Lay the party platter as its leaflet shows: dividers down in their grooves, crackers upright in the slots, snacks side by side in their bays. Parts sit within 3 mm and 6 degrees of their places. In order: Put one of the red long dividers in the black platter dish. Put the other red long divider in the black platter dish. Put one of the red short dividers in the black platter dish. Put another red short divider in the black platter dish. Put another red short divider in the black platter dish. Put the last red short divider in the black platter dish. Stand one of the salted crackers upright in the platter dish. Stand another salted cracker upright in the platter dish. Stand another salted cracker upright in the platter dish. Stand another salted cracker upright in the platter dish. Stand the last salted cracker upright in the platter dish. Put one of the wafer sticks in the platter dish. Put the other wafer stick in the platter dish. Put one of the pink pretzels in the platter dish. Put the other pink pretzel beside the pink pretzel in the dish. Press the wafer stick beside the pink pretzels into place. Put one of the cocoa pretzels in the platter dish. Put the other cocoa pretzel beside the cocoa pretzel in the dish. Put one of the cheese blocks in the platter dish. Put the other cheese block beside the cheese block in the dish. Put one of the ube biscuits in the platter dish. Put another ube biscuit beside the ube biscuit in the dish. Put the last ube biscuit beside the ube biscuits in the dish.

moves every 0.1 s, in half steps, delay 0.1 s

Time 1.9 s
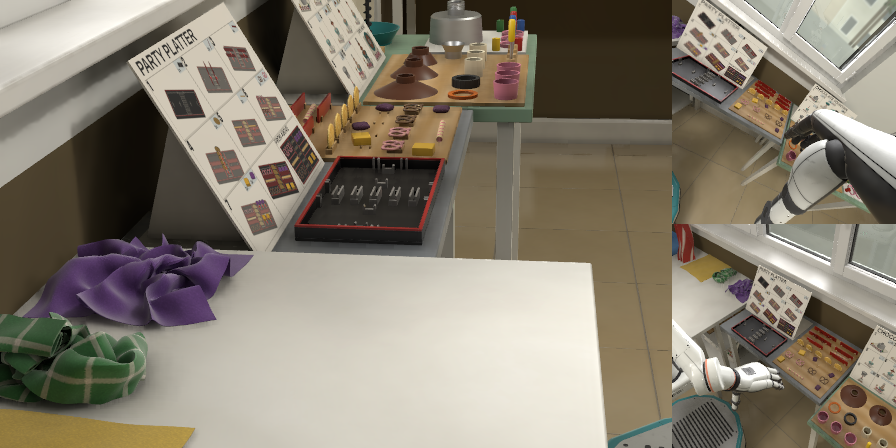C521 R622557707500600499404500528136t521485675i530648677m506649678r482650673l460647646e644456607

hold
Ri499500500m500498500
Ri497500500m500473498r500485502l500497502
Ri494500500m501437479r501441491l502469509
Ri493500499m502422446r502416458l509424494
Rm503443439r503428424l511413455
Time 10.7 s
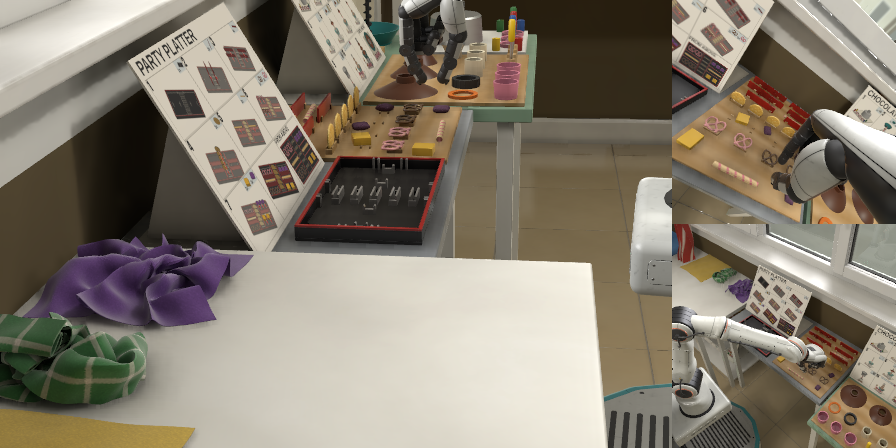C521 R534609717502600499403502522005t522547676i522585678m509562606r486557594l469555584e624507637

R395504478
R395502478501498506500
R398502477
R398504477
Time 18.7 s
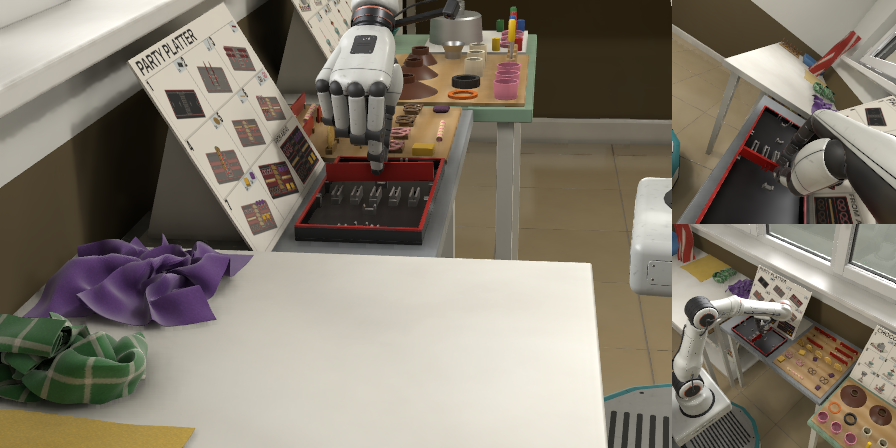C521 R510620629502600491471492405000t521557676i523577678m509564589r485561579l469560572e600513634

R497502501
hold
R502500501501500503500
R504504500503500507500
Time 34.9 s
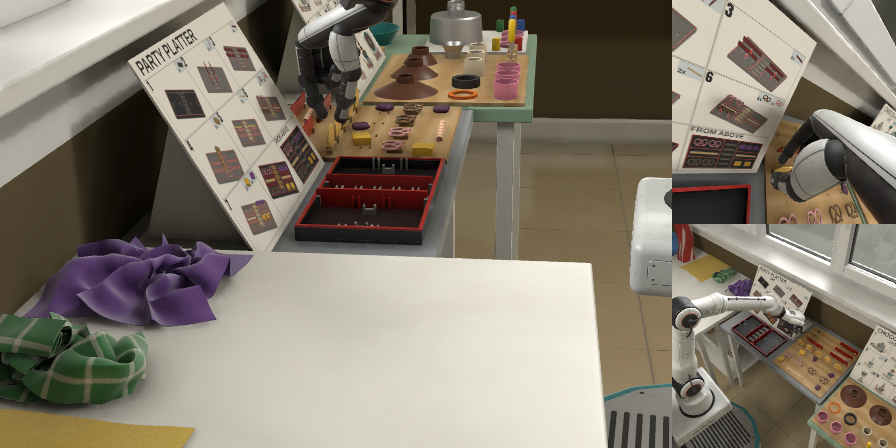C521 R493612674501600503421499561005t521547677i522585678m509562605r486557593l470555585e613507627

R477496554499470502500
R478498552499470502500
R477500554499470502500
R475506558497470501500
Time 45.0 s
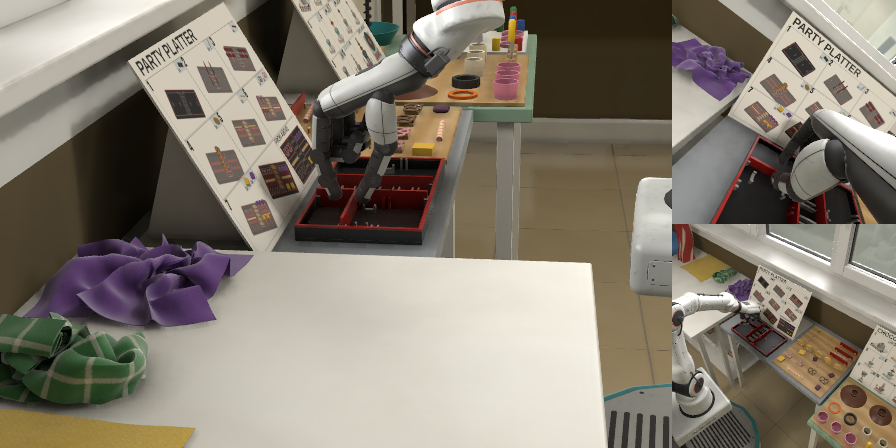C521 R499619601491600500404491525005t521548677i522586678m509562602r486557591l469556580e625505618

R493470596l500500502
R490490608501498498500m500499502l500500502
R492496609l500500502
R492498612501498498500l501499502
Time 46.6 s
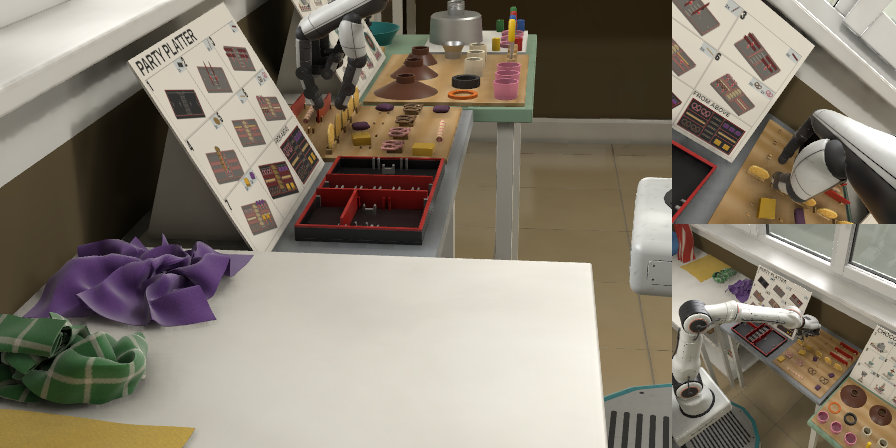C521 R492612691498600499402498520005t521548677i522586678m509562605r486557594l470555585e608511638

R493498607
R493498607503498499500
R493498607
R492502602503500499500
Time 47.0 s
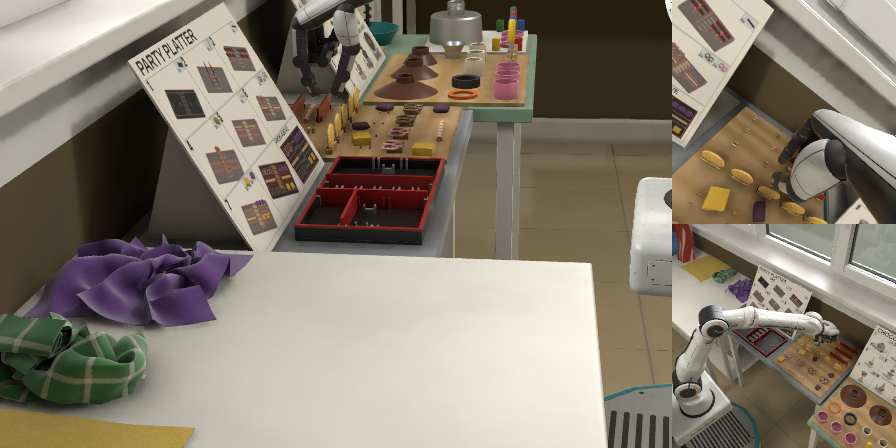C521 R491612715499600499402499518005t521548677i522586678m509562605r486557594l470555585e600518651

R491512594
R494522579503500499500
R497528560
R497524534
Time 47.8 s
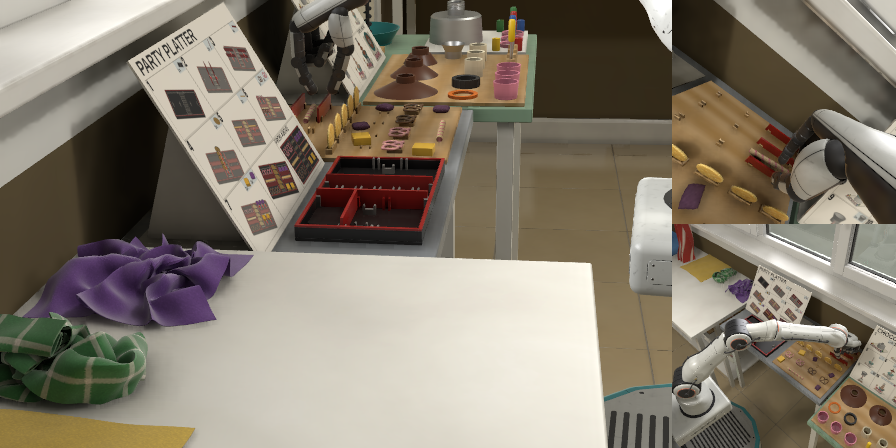C521 R489618741500600500401501517005t521548677i522586678m509562605r486557594l470555585e591531667

hold
hold
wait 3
R500498496
hold
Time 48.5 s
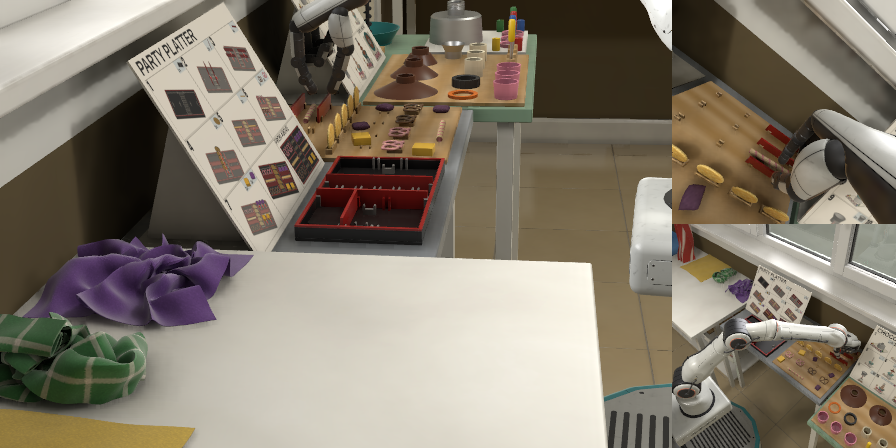C521 R489618741500600500402500517005t521548677i522586678m509562605r486557594l470555585e592531667

hold
hold
R504514498
R504528498499498502500
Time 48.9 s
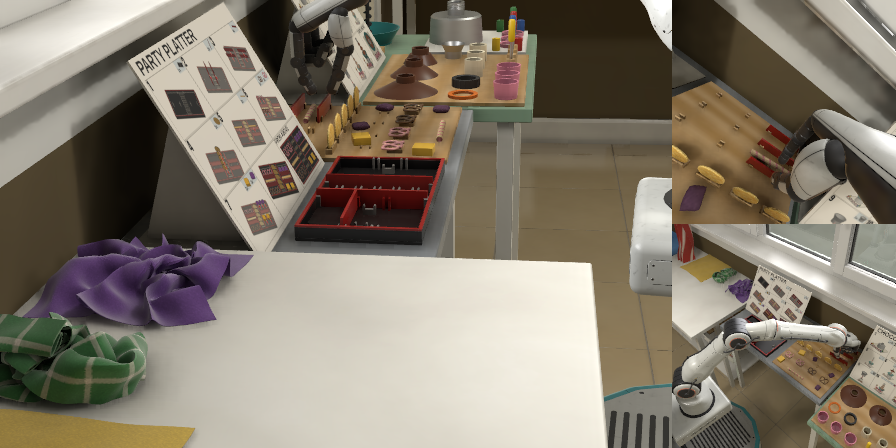C521 R488618740500600500402500517005t521548677i522586678m509562605r486557594l470555585e592531666

R502532497
R501520498500500500500
R501510498
hold
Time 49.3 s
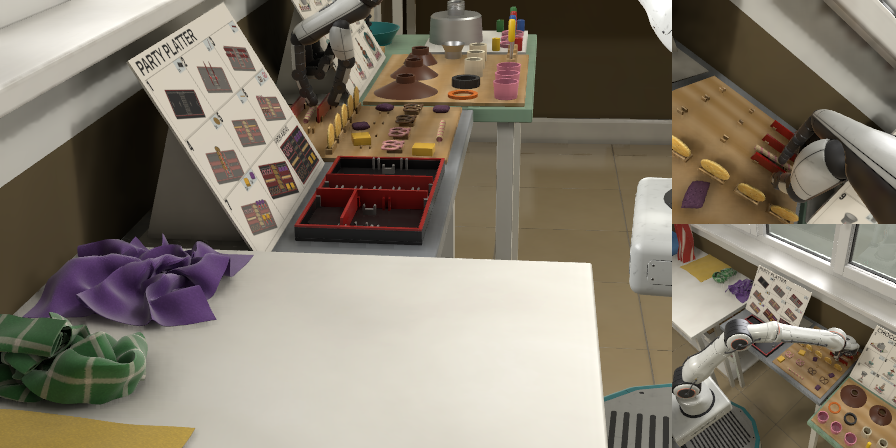C521 R489624740500600500401500517005t521548677i522586678m509562605r486557594l470555585e591532667

hold
hold
Rt500505500i500495500
hold
Rt500505500i501495500
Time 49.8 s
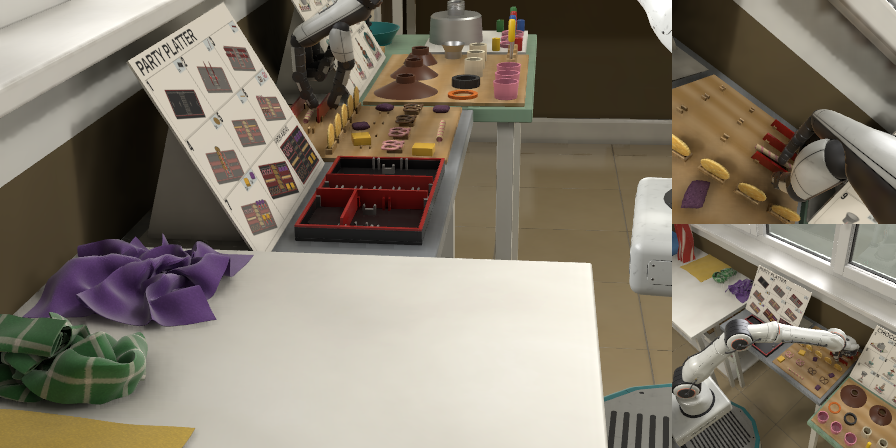C521 R489625740500600500401500517002t521550677i522584678m509562605r486557594l470555585e591532667

Rt500505500i501494500
Rt500504500i501495500
Rt500504500i500494500
Rt500501499i500498499
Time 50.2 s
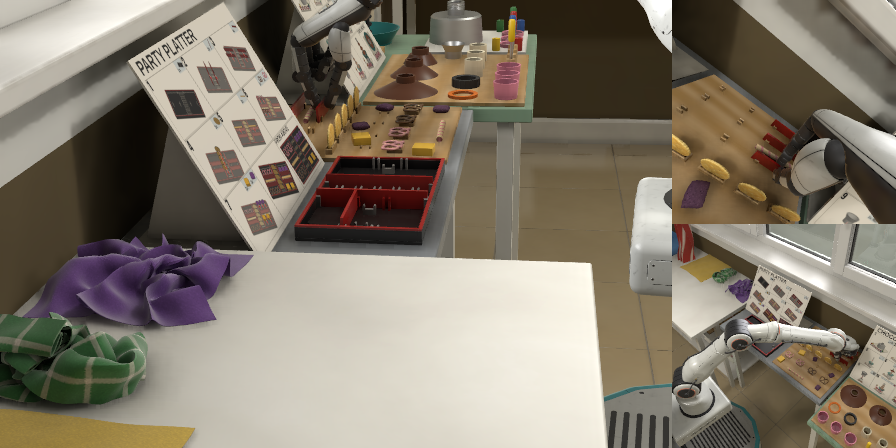C521 R489625740500600500401500517000t521555677i523578679m509562605r486557594l470555585e591532667

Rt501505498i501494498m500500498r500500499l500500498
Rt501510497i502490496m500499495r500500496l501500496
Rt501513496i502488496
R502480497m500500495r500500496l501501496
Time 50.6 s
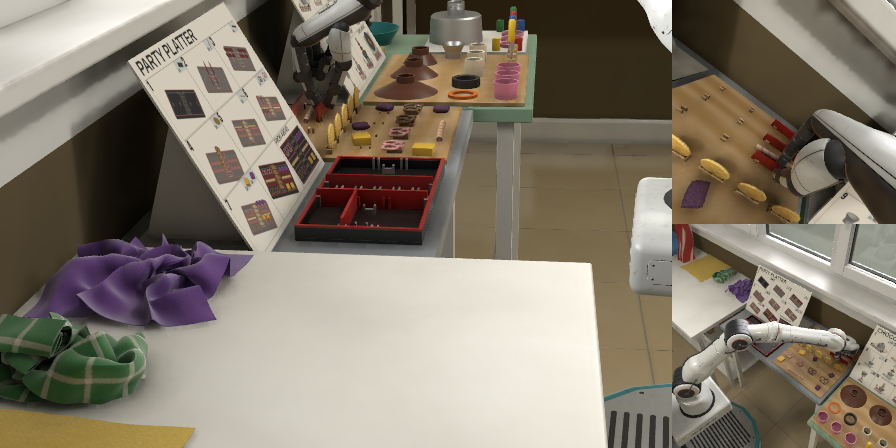C521 R489625740500600500401500517000t522556676i523576678m509561602r486557591l470555582e591532667

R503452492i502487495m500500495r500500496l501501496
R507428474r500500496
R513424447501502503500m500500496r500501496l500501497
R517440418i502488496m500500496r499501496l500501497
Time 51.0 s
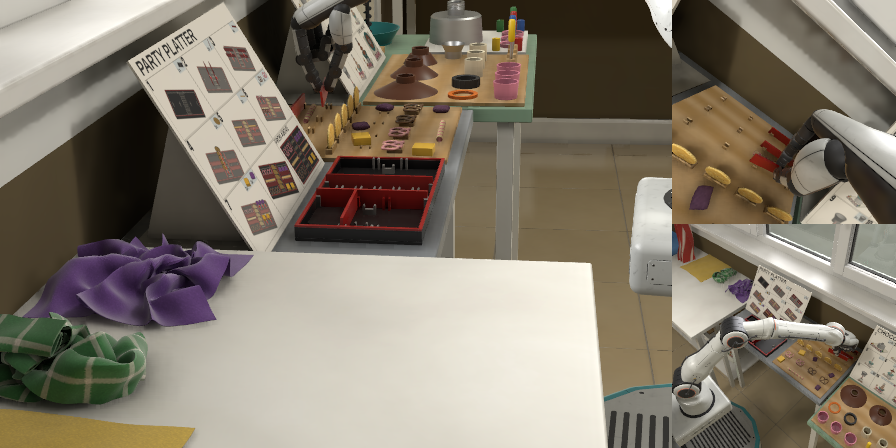C521 R489614736499600500401499517000t521556676i523576678m509561597r486557587l471556578e593529665

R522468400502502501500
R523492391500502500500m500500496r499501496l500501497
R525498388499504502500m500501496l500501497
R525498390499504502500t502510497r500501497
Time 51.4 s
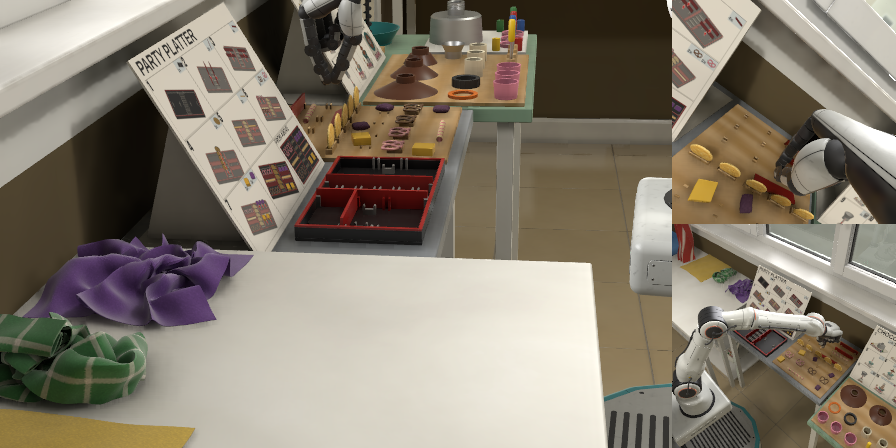C521 R494608715497600501402497520000t521558676i524573678m509562592r486558582l470558574e602516650

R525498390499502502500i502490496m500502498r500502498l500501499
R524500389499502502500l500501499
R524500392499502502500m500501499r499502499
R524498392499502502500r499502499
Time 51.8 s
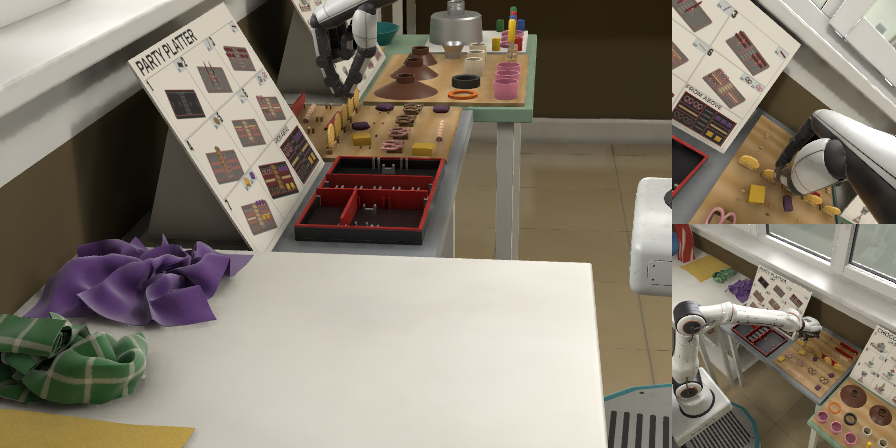C521 R499608691495600502403494522000t521558676i524573677m509564589r486560580l469559572e614508635

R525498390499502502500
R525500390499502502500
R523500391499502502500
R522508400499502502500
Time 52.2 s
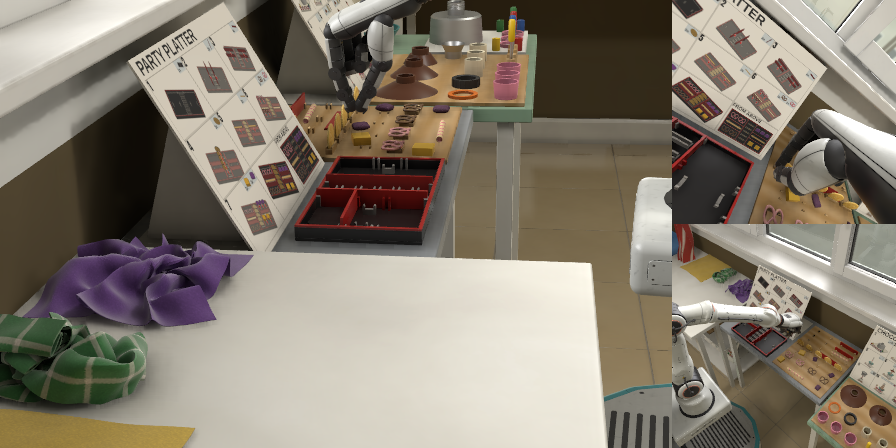C521 R504608667492600503403492525000t521558676i524573677m509564589r485561579l469560572e627505625

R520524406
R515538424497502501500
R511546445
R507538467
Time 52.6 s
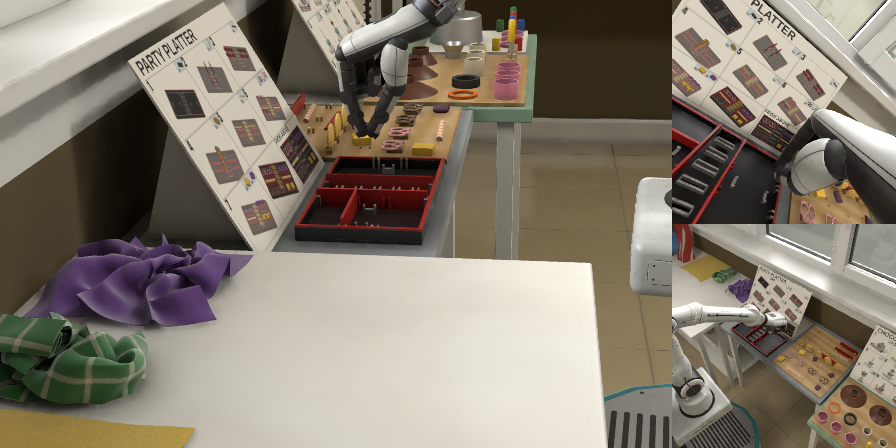C521 R507614649491600504404491526000t521558676i524573677m509564589r485561579l469560572e635505621

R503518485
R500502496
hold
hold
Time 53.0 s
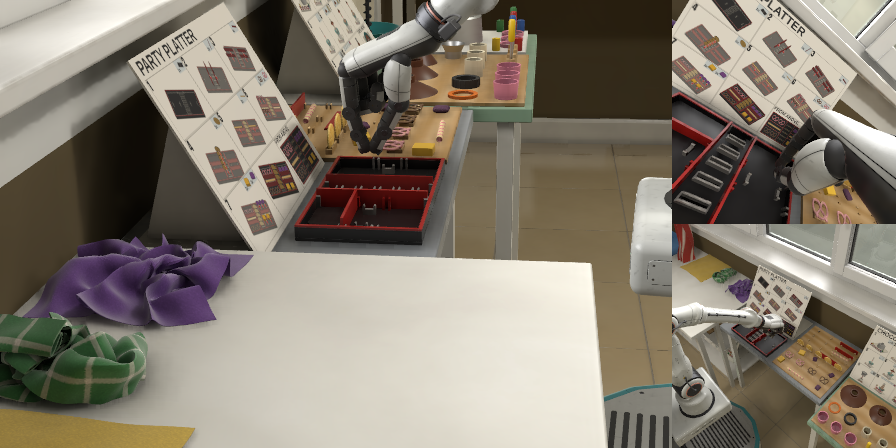C521 R508618646491600503404491526000t521558676i524573677m509564589r485561579l469560572e634505621

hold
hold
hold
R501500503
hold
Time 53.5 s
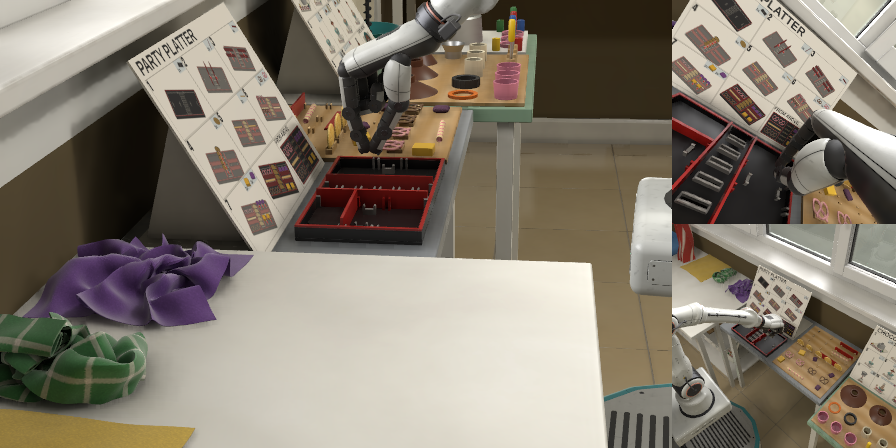C521 R508618646491600503404491526000t521558676i524573677m509564589r485561579l469560572e633505621

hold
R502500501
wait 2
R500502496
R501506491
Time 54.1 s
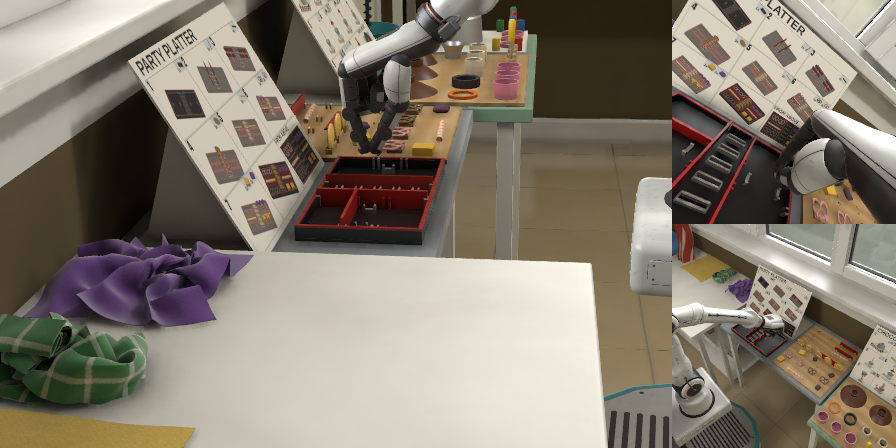C521 R508619646491600502404491526000t521558676i524573677m509564589r485561579l469560572e633505621

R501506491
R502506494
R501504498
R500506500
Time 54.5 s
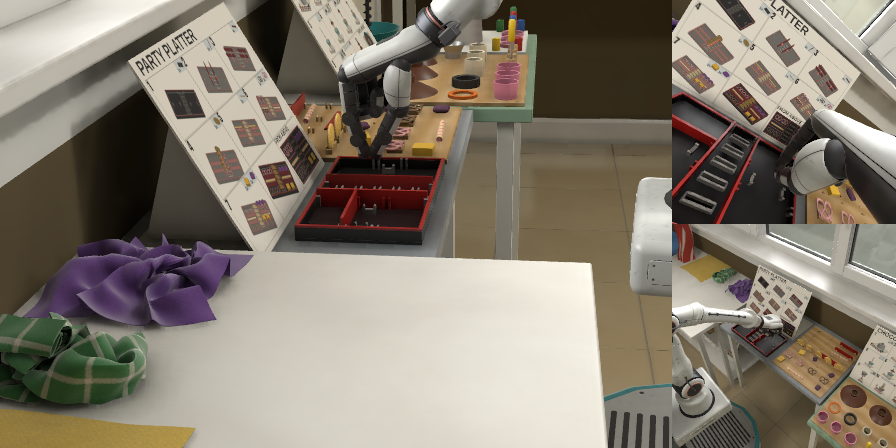C521 R508620645491600503404491526000t521558676i524573677m509564589r485561579l469560572e633505621

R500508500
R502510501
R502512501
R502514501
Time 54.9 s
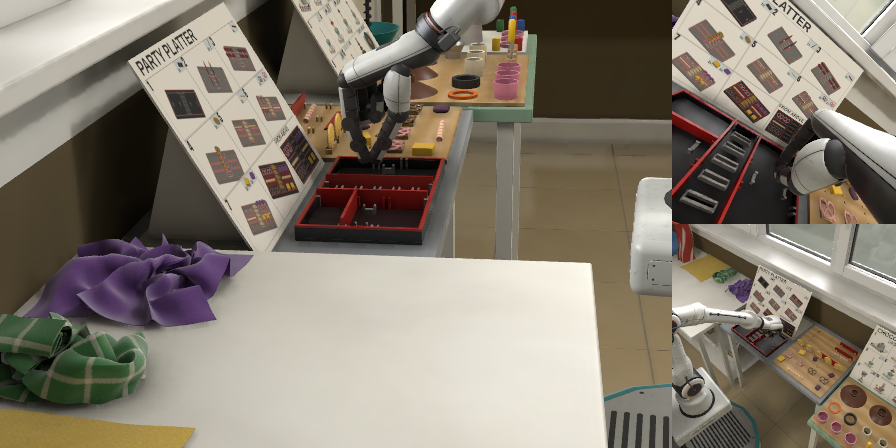C521 R508622645492600503404491526000t521558676i524573677m509564589r485561579l469560572e631505621

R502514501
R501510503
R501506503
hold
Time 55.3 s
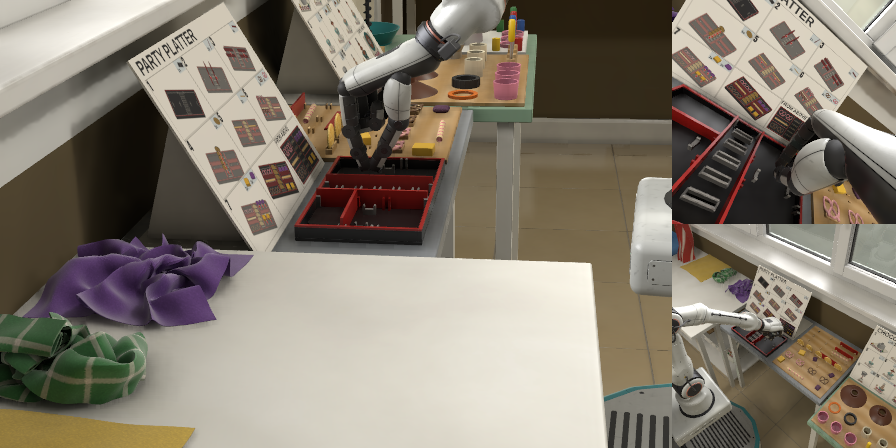C521 R508625645492600503404491526000t521558676i524573677m509564589r485561579l469560572e630505622

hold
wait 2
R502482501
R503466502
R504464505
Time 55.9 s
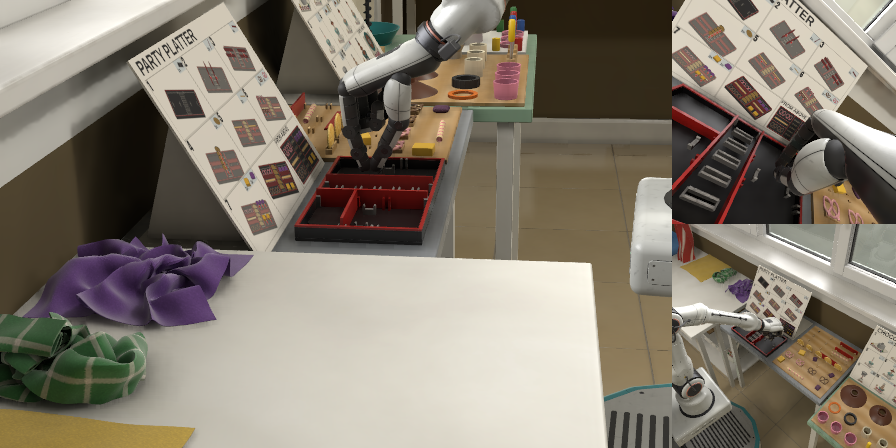C521 R508624645491600503404491526000t521558676i524573677m509564589r485561579l469560572e630505622

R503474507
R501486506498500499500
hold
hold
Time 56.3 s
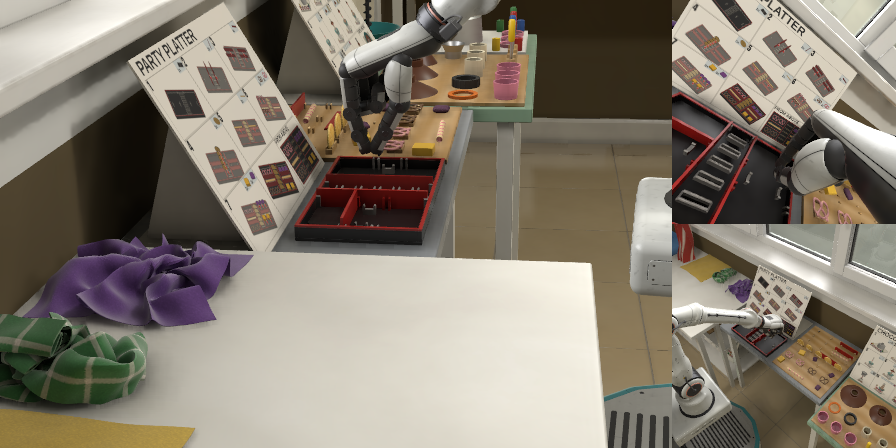C521 R508618646492600502404491526000t521558676i524573677m509564589r485561579l469560572e634505621

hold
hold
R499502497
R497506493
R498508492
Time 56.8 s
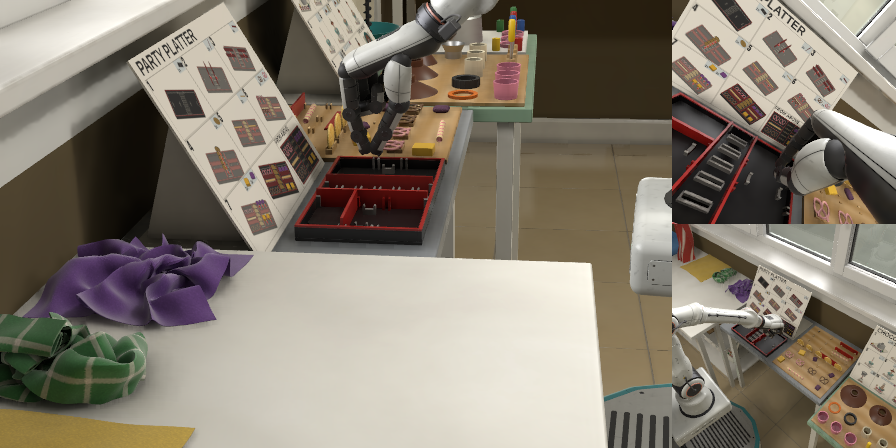C521 R508619646492600502404492527000t521558676i524573677m509564589r485561579l469560572e633505621

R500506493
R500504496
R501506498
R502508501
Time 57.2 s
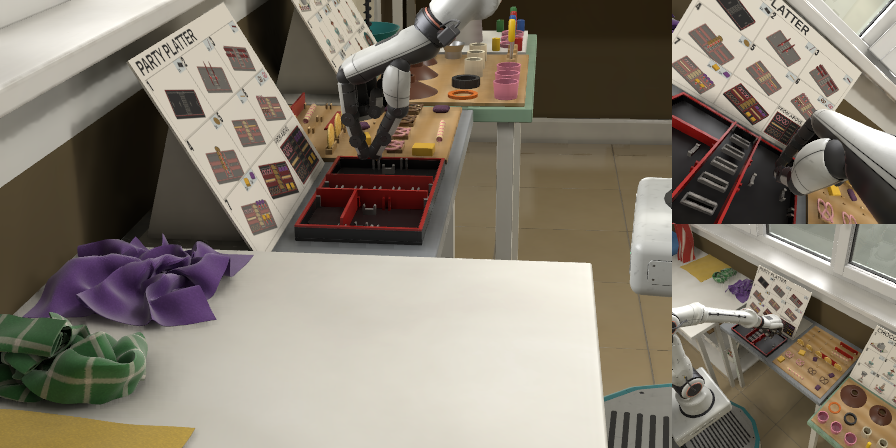C521 R508620644492600502404491526000t521558676i524573677m509564589r485561579l469560572e632505621

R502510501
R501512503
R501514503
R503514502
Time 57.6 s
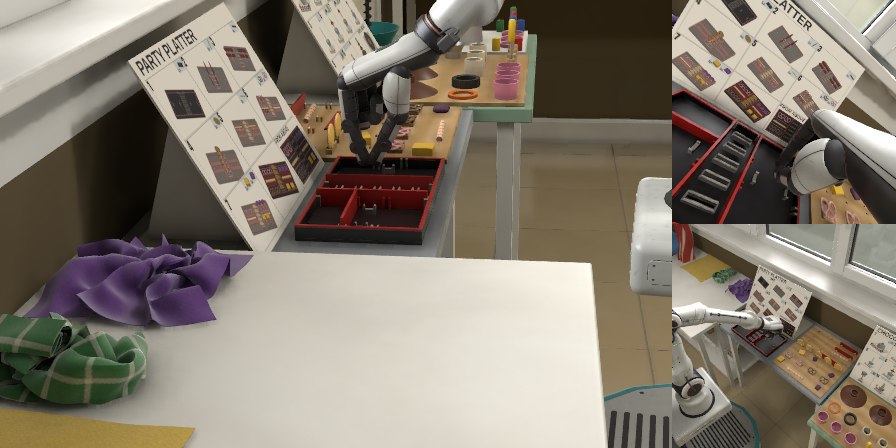C521 R508623644492600502404492526000t521558676i524573677m509564589r485561579l469560572e631505622

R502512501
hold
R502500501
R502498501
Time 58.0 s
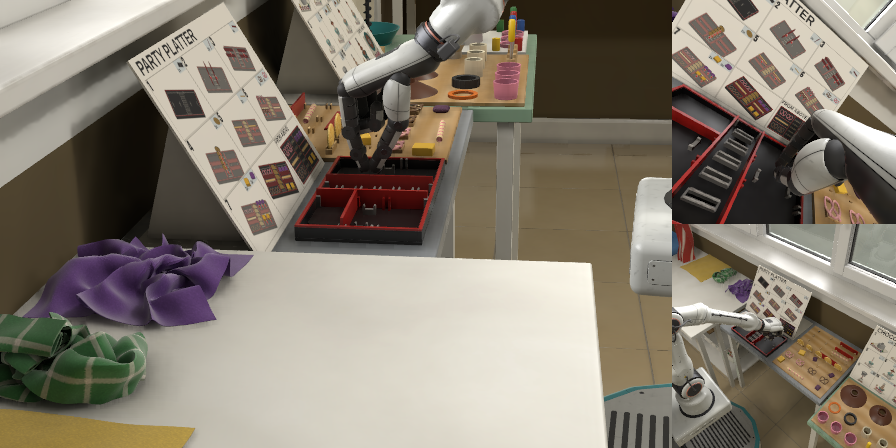C521 R508625645492600502404492526000t521558676i524573677m509564589r485561579l469560572e629505622

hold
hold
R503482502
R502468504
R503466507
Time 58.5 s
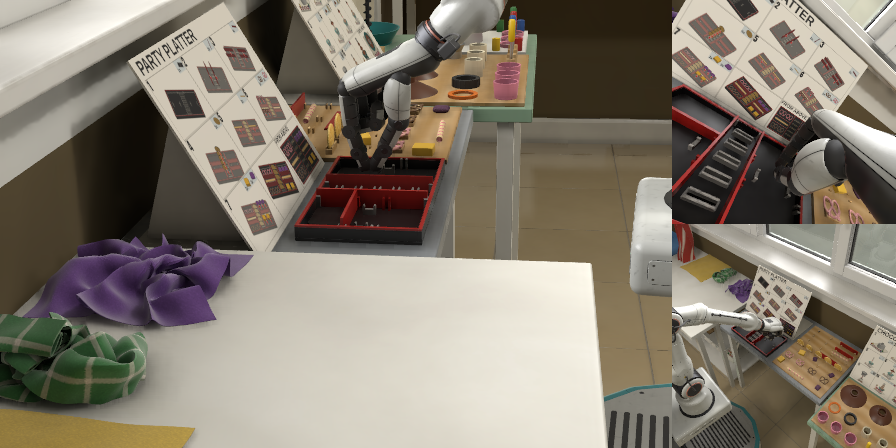C521 R508624645492600502404492527000t521558676i524573677m509564589r485561579l469560572e630505622

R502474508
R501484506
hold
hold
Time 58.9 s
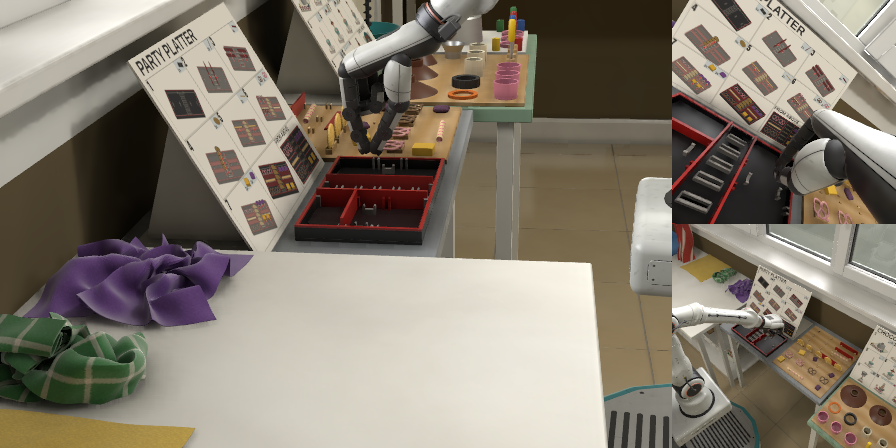C521 R508618646492600502404491526000t521558676i524573677m509564589r485561579l469560572e633505621

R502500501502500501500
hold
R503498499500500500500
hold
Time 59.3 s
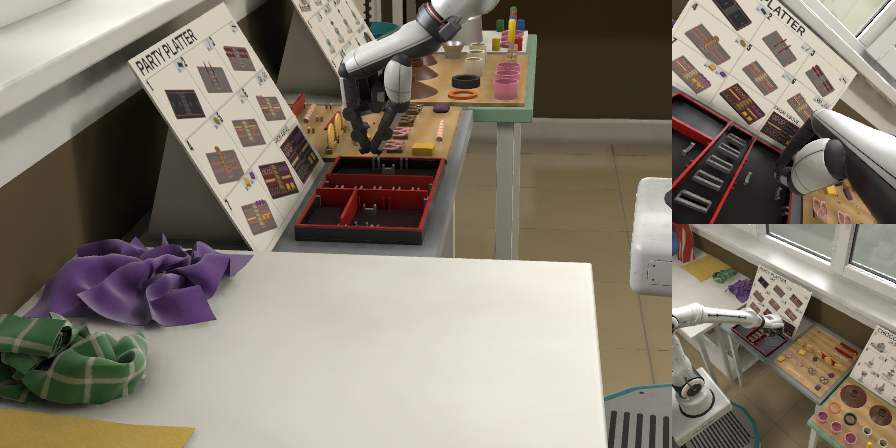C521 R508618646491600503404491526000t521558676i524573677m509564589r485561579l469560572e634505621

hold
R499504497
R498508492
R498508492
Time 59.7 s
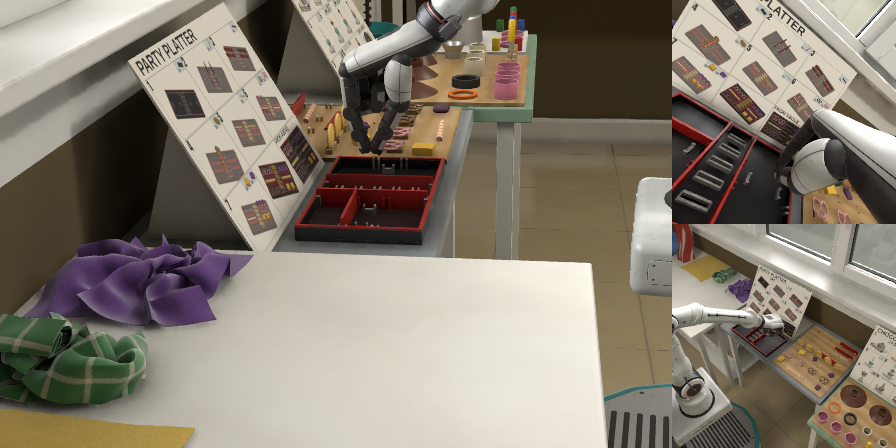C521 R508619646492600502404491527000t521558676i524573677m509564589r485561579l469560572e633505621

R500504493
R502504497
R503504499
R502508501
